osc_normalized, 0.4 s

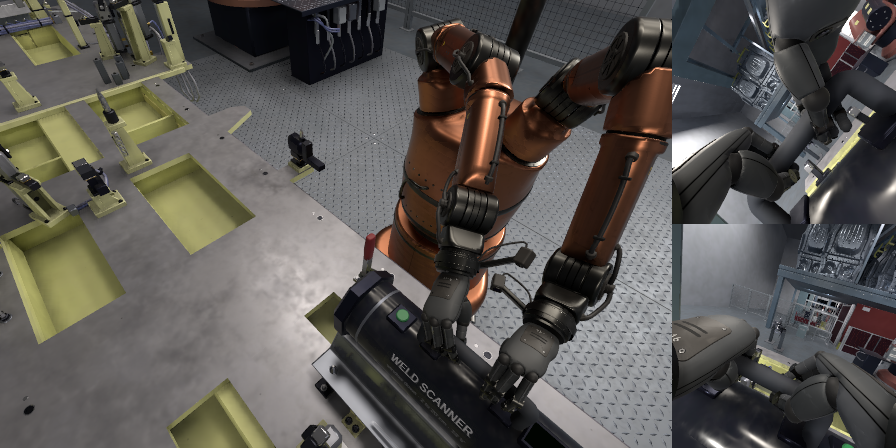R 627 321 280, 22 56 -80, 97 -4 24, 0, tips 13 35 102, 17 47 104, 4 37 101, -9 37 99. L 643 383 279, 62 9 -78, -78 -1 -62, 0, tips 13 -33 102, 17 -40 104, 4 -34 100, -10 -37 99. Camera 894 341 784, -46 -48 -74, -73 68 1

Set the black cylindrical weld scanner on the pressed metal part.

[-0.001, 0.000, -0.060, 0.000, 0.000, 0.000, 1.00, -0.005, -0.006, 0.006, -0.001, -0.007, 0.000, -0.003, -0.006, -0.005, 0.000, 0.000, 0.000, -0.003, -0.001, -0.058, -0.003, 0.007, -0.005, 1.00, 0.000, 0.000, 0.000, 0.000, 0.000, 0.000, 0.000, 0.000, 0.000, -0.001, -0.006, 0.003]
